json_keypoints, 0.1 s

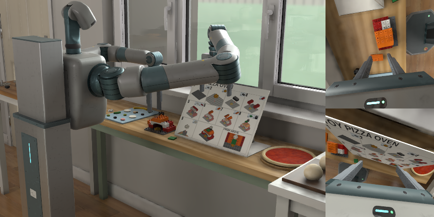R 542 -374 243, 0 0 -100, 13 -99 0, 128. L 543 11 89, 0 -1 -100, -100 2 0, 57. Base. Camera -1017 -1534 692, 70 67 -26, 69 -72 0
{"right": {"points": [541.8, -374.2, 362.8, 532.4, -300.6, 242.9, 551.4, -447.4, 242.7]}, "left": {"points": [543.0, 12.2, 209.1, 504.4, 11.9, 89.2, 581.1, 10.7, 89.0]}, "base": [0.0, 0.0, 0.000]}

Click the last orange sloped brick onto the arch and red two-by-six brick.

{"right": {"points": [543.1, -374.1, 361.7, 533.5, -300.6, 241.8, 552.5, -447.4, 241.6]}, "left": {"points": [561.1, 33.0, 177.0, 512.8, 37.1, 56.9, 610.0, 28.8, 57.1]}, "base": [0.0, 0.2, 0.000]}
